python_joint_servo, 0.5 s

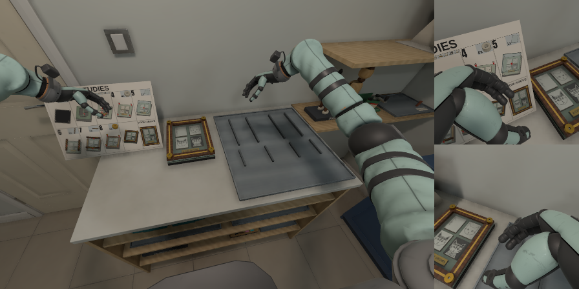R joints 64 51 -26 66 112 -91 59, 619 -244 279, -19 60 -77, 98 4 -21, 40, tips 13 13 105, 20 65 106, 6 66 105. L joints 79 64 -65 68 132 -69 48, 616 247 278, -20 -59 -78, -97 3 22, 41, tips 13 -13 104, 20 -66 105, 5 -66 105. Torso joints 311. Base. Head -12 42. Camera 108 -17 591, 68 -15 -72, -20 -98 1
right.servo_j([1.115, 0.888, -0.461, 1.156, 1.960, -1.592, 1.027])
right.gripper.move(0.040)
right.move_thumb(0.013, 0.013, 0.105)
right.move_index(0.020, 0.065, 0.106)
right.move_middle(0.006, 0.066, 0.105)
left.servo_j([1.383, 1.119, -1.132, 1.182, 2.304, -1.200, 0.840])
left.gripper.move(0.041)
left.move_thumb(0.013, -0.013, 0.104)
left.move_index(0.020, -0.066, 0.105)
left.move_middle(0.005, -0.066, 0.105)
torso.move(0.311)
base.move(0.000, 0.000, 0.000)
head.move(-0.201, 0.742)

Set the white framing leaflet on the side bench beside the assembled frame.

right.servo_j([1.123, 0.880, -0.467, 1.152, 1.952, -1.591, 1.031])
left.servo_j([1.378, 1.115, -1.128, 1.166, 2.313, -1.205, 0.826])
left.move_thumb(0.012, -0.013, 0.104)
base.move(0.017, 0.064, 0.000)
